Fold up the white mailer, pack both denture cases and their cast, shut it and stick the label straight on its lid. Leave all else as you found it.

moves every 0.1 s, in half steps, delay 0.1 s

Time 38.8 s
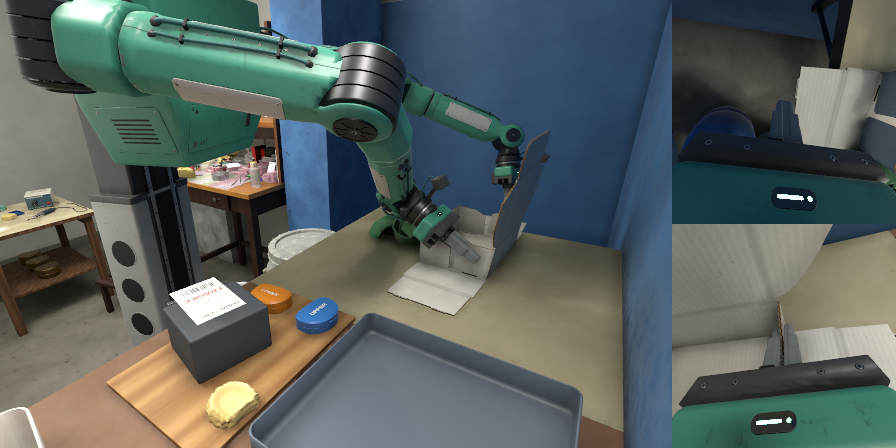C522 R571587418570551450441501419002e507504374 L625596504500593463436471429000e539509536

L498500498500500498500
hold
hold
hold
hold
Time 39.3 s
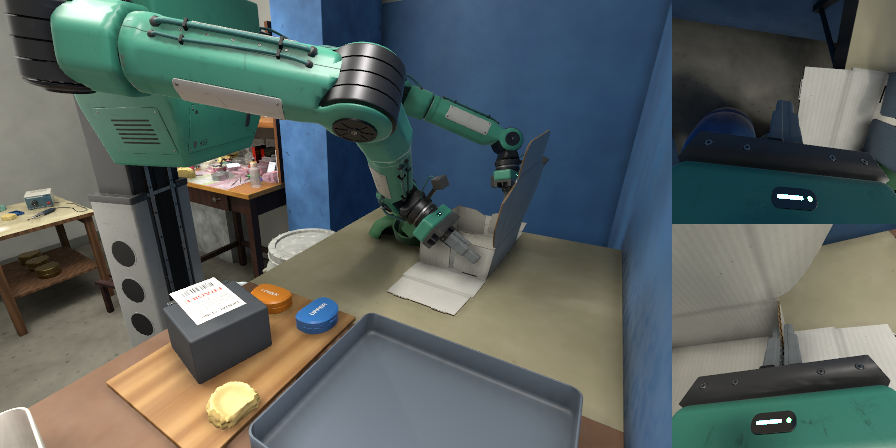C522 R571587418570551450441501419002e507504374 L625597504501593463436472429000e539509536

L498498498
L500498496
hold
hold
hold
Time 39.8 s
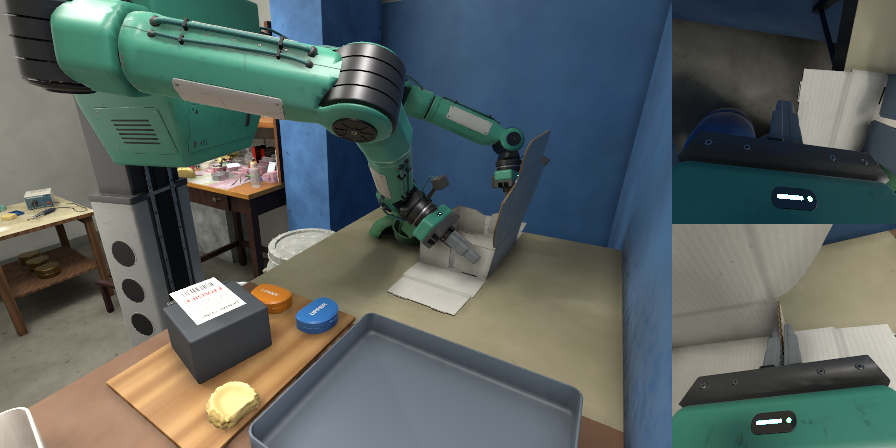C522 R571587418570551450441501419002e507504374 L625597504501593463436472429000e540509536

L486518501498502502500
L476536501493502505500
L472532495493502505500
L475514487493502505500
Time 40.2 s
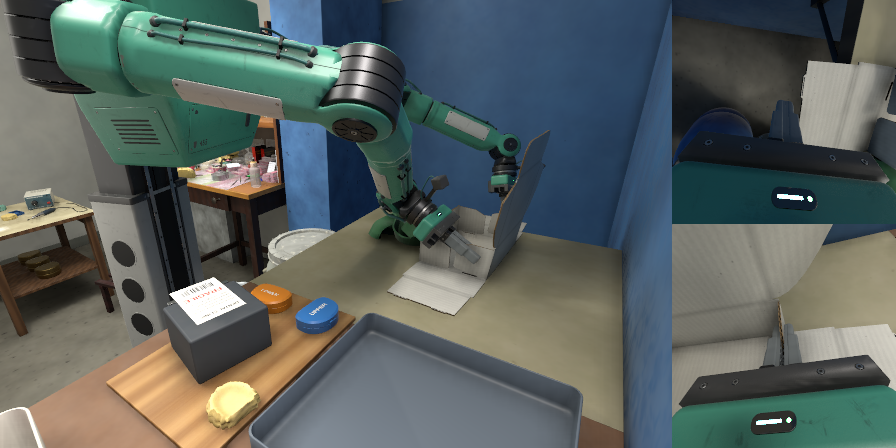C522 R571587418570551450441501419002e507504374 L622602504498591460436468430000e538513536

L479496486495502506500
L483486490499502508500e505490494
L489474493503500508500
L489466487507500511500
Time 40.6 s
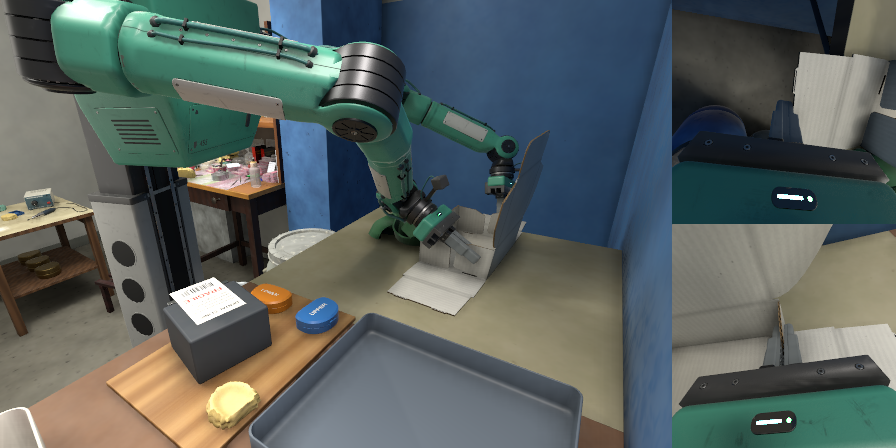C522 R571587418570551450441501419002e507504374 L619599502492591459438464431000e539511537

L488458483509502513500
L484454478511502513500
L483454474511500513500
L481456472509500513500
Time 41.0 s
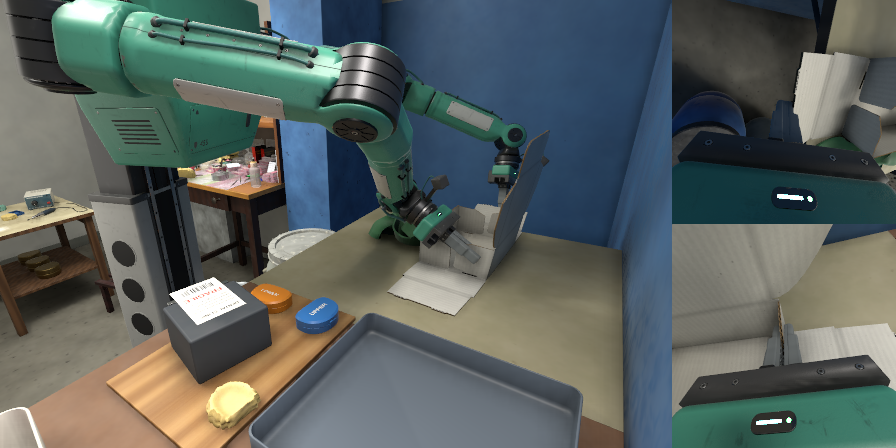C522 R571587418569551449441501420002e508504374 L616590500485593466441463428000e540504537

L481462472507502513500
L481468472507502513500
L477472467e509482491
L474476463500500504520e501478506
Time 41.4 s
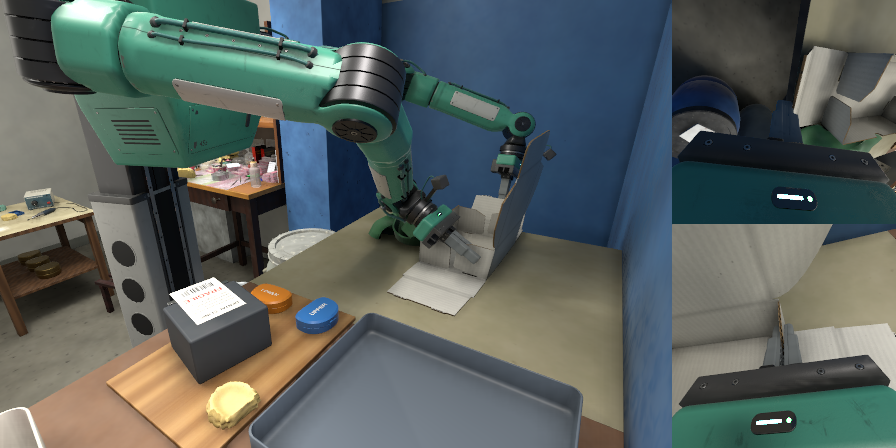C522 R571587417569551449441501420002e507504374 L613583494477593470443462427000e542500536

L470480463
L470486461498500502532
L470488461
L470490461500500500519
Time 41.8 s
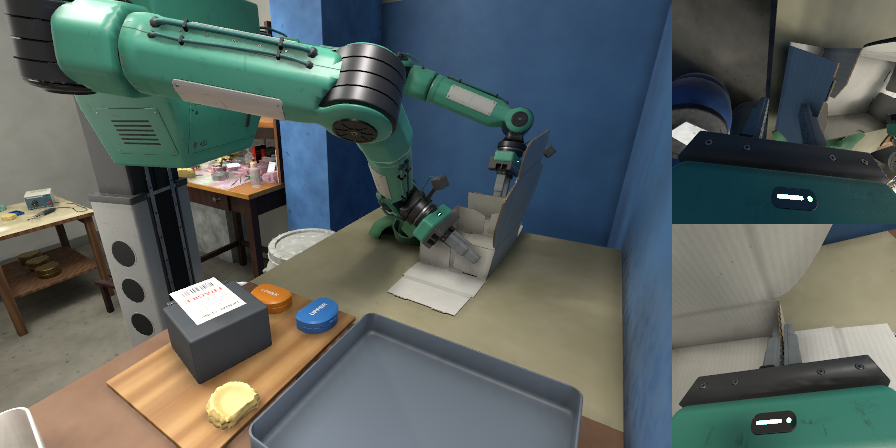C522 R571587417569551449441501419002e507504374 L606580486476592469444461427052e541496540

R496514498 L468492458
L468494458e502488498
L472490463
L474486463502500498500
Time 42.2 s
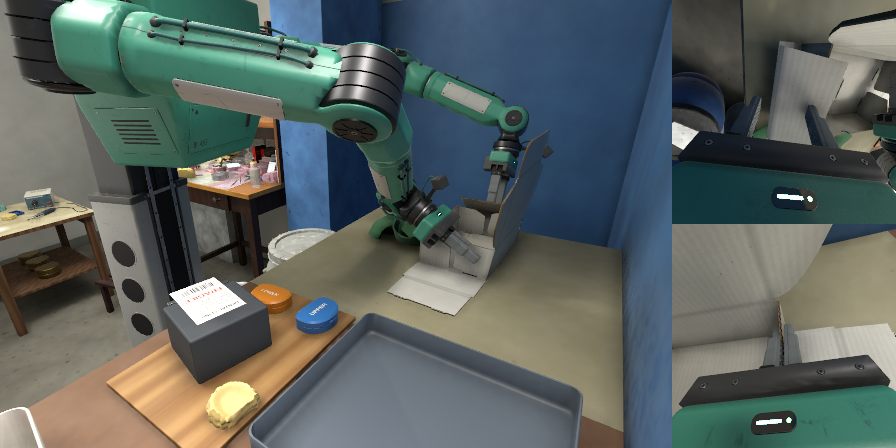C522 R571587417569551449441501419002e507504374 L600579479476592469444461427059e540493541

L473492467504500496500
L475502467
L477512465501502492500
L482520462500500484492
